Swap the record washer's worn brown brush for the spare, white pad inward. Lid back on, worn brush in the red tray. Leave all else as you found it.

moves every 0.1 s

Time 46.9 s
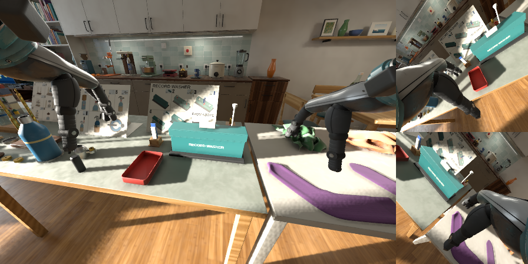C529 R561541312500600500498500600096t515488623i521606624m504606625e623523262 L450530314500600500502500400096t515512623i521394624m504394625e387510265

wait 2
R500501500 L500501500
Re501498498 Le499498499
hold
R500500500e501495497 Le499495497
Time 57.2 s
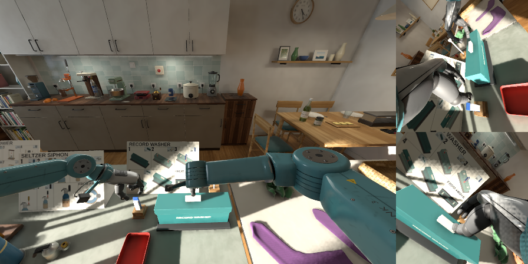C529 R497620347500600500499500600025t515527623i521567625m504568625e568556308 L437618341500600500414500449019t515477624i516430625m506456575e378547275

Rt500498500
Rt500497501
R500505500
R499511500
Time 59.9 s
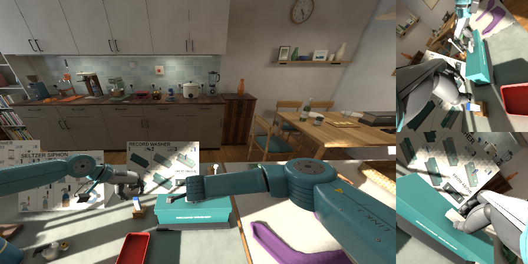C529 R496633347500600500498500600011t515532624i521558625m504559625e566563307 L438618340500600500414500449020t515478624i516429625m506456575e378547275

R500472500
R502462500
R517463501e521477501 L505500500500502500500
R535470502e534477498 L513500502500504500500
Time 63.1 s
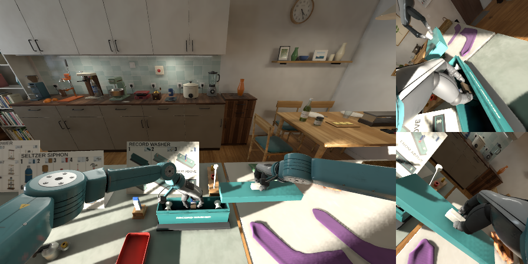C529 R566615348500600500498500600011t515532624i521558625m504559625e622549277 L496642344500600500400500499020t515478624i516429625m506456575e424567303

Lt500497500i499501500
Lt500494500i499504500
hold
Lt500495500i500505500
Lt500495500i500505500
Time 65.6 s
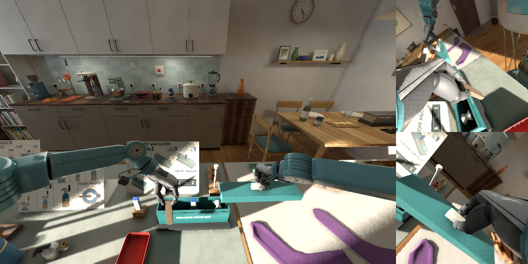C529 R566615348500600500498500600011t515532624i521558625m504559625e622549277 L471617329501597475400500499009t516470624i516436625m507455563e399553295

L447526469483501500500e476516480
L446527470483500500500e479515480
L449525471484500500500e483514482
L454524473485500500500e488513486
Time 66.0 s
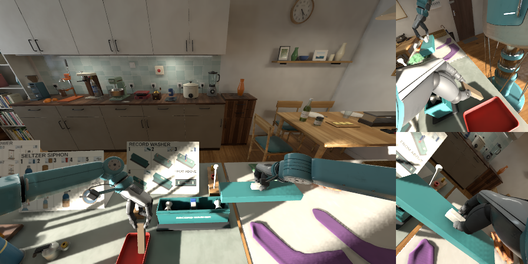C529 R566615348500600500498500600011t515532624i521558625m504559625e622549277 L449628316501588453400500499009t516470624i516436625m507455563e390559287

L466524480489500500500
L479524488493501500500
L490519494
L497514498499500501500
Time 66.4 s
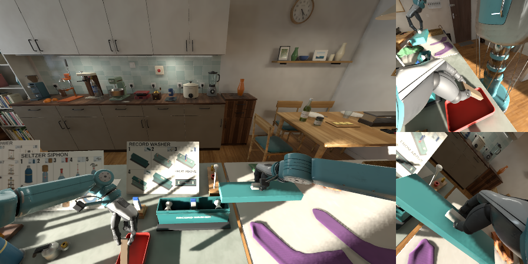C529 R566615348500600500498500600011t515532624i521558625m504559625e622549277 L438637310501582443400501499009t516470624i516436625m507455563e389565284

L500507500
hold
hold
L499508500
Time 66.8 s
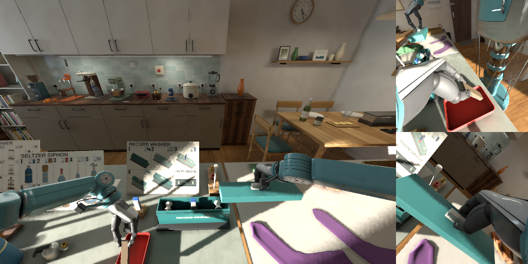C529 R566615348500600500498500600011t515532624i521558625m504559625e622549277 L438639310500582443400500499009t516470624i516436625m507455563e389566284

L497516500
L496523503502500500500
L497526507504500500500
L498526511506500500500
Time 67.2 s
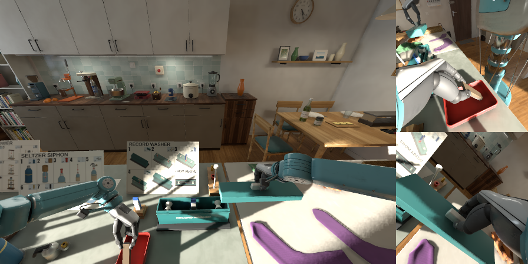C529 R566615348500600500498500600011t515532624i521558625m504559625e622549277 L437648311501583445400500499009t516470624i516436625m507455563e392571285

L499524515509500500500
L499525516510500501500e511509505
L500526514511500501500e510509504
L500525510510500500500e508510501
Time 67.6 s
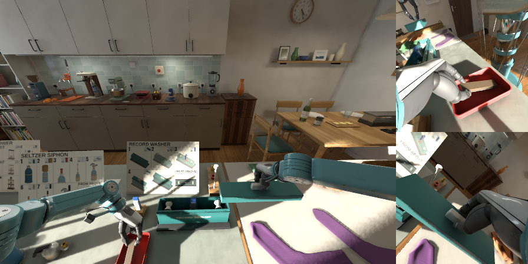C529 R566615348500600500498500600011t515532624i521558625m504559625e622549277 L437659318500590456400500499009t516470624i516436625m507455563e397575287

L500523506509500500500
L500518503507500500500
L500511502505500501500
L500506501t503485496i501514496
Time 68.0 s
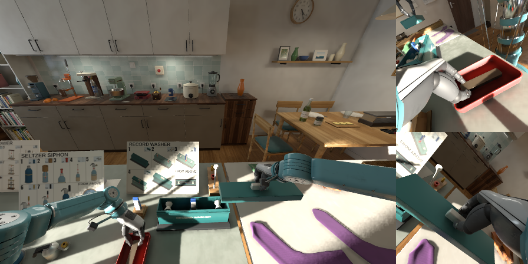C529 R566615348500600500498500600011t515532624i521558625m504559625e622549277 L437666320500594465400500499009t516470624i516436625m507455563e399579286

L500502500501500500500
Rt500516495
hold
Lt501489497i502511497
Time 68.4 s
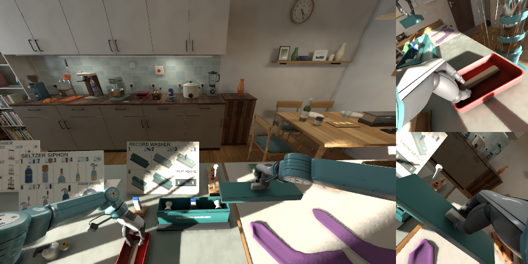C529 R566615348500600500498500600011t515532624i521558625m504559625e622549277 L437667320500594466400500499009t517469624i515436625m507455563e399579286

Lt500496499i501504499
L500501500t500501500i500499500
Lt500501500i500499500
L500500500t500502500i500498500
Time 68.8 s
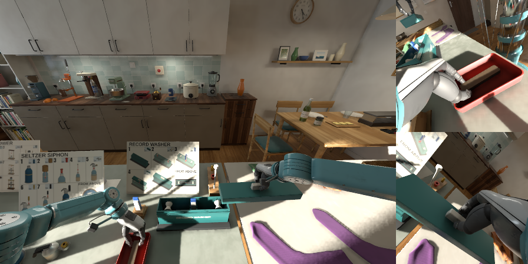C529 R566615348500600500498500600011t514532624i521558625m504559626e622549278 L437667320500594466400500499011t517471624i515434625m507455563e399579286

L500499500t500502500i500498500
L499497500t500506500i500494500m500500502
L499491500t499508500i500493500m500501505
L500483500m500500506
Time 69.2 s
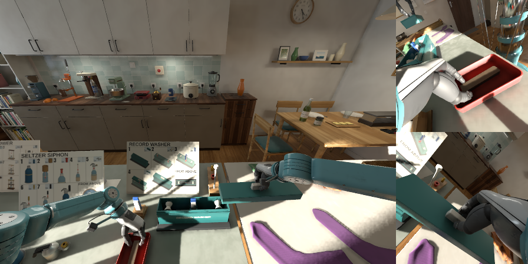C529 R566615348500600500498500600011t514532624i521558625m504559626e622549277 L437665320500594466400500499019t517476624i515429625m507456565e398578286

L500472501500498500500t499504500m500500506
L499465502500493500500t499502500m500500506
L497469506502483501500e473476486
L496479510503472501500m500501503e472480481
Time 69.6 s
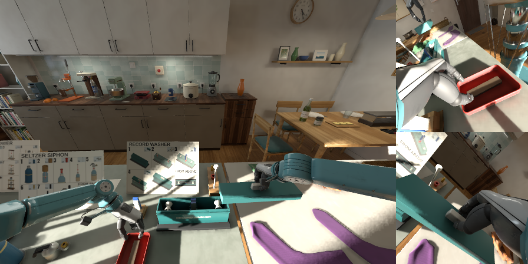C529 R566615348500600500498500600011t514532624i521558625m504559626e621549277 L437653321503595468401499487024t516480624i515426625m507456573e389570282

L495486511503467501500e474484478
L495489511503466501500e478485478
L495490511503466502500
Rt502516495 L495491511503467502500
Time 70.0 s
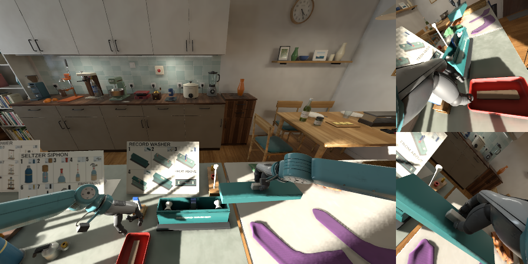C529 R566615348500600500498500600011t514532624i521558625m504559626e622549277 L435648326514596475415498447024t516480624i515426625m507457574e379563274

L497492510502472502500
L498493508501478502500
L498494507501480502500e503471511
L498495505501482502500e506469514
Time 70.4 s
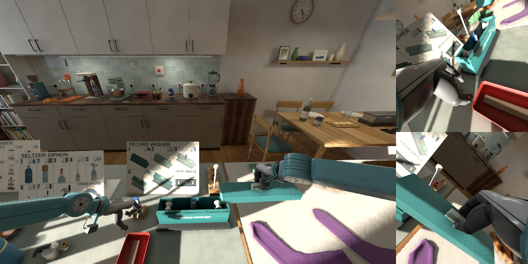C529 R566615348500600500498500600011t515532624i521558625m504559626e622549277 L434645330518597485444498417024t516480624i515426625m507457574e377553274

L498495504500486501500e506478511
L501497502499490500500e500497500
L500498503499491500500
L498498503500490501500
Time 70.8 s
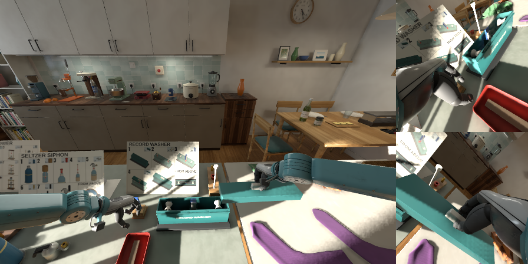C529 R566615348500600500498500600011t515532624i521558625m504559626e622549277 L434644332520597488459497409024t516480624i515426625m507457574e378550275

L497497504500490502500
L498497504500490502500
L498496505500485502500
L498493508500476503500
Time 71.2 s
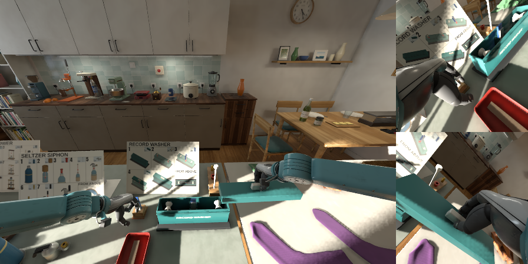C529 R566615348500600500498500600011t515532624i521558625m504559626e621549277 L433642334519598491475496403024t516480624i515426625m507457574e375555270

L496491511501469504500
L496490512501466504500
L497489512500466504500e510506515
L498490512500466504500e515504522
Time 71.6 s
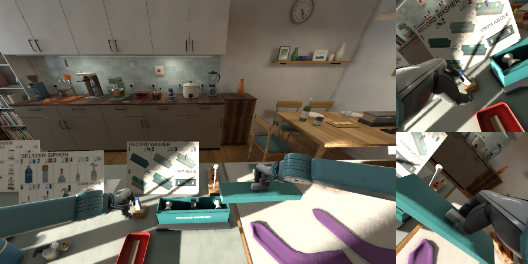C529 R566615348500600500498500600011t515532624i521558625m504559626e622549278 L432638339516599500522496402024t516480624i515426625m507457574e377560272

L498490512500466505500
L498490512499466504500
L498491512498466504500
L498491512498466504500
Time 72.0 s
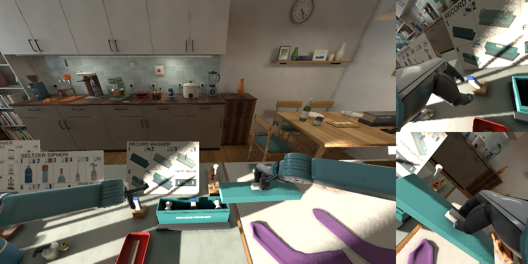C529 R566615348500600500498500600011t515532624i521558625m504559626e622549277 L430634345509599505566498425024t516480624i515426625m507457574e386562282

L498491512497466503500e530501528
L497491513496466503500
L497490513496467503500e532498525
L498490513496467502500e533498523
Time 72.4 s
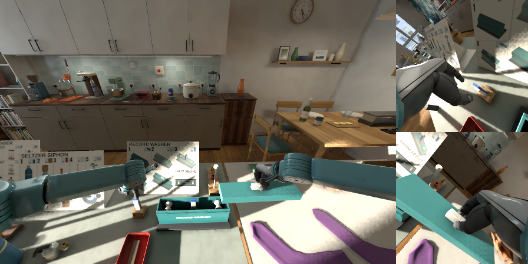C529 R566615348500600500498500600011t515532624i521558625m504559626e622549277 L429630350502600503594499465024t516480624i515426625m507457574e399563293

L498494512497469501500e531500519
L498504509498475501500
L498511506498484501500
L499512503499492501500
